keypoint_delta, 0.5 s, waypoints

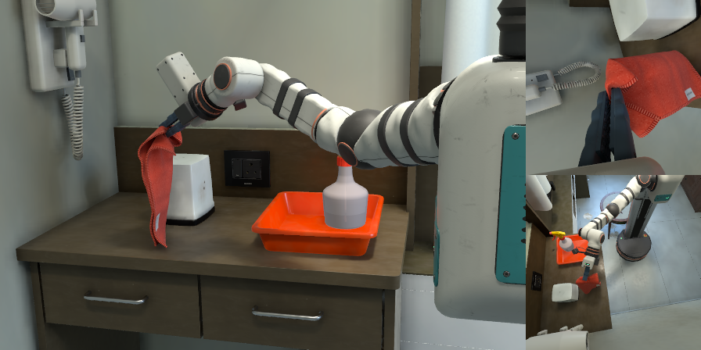R -180 193 1204, -65 49 59, 51 85 -15, 5. Camera 1204, -1 23 97, 100 3 0

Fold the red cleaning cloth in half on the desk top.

R451482499497447519482444522
